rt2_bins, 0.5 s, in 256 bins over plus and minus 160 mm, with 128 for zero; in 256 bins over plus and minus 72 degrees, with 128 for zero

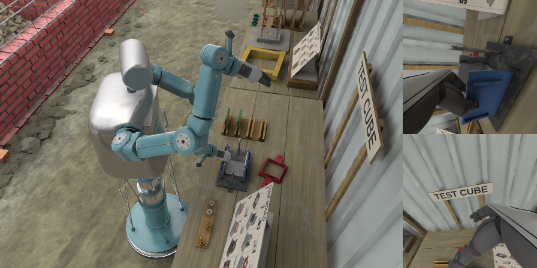R 515 -115 759, 24 72 -65, 85 -48 -22, 96, tips 15 -12 123, 21 106 124, 4 106 125. L 447 29 107, 19 60 -78, -95 30 0, 0, tips 16 -36 124, 16 -56 125, 7 -45 63. Base. Camera 346 -1014 1421, -2 68 -73, 100 0 -2

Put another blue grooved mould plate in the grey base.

0 128 128 128 128 128 128 0 128 128 128 128 128 128 128 128 128 128 128 122 128 128 128 255 127 134 132 127 122 132 128 128 128 128 128 128
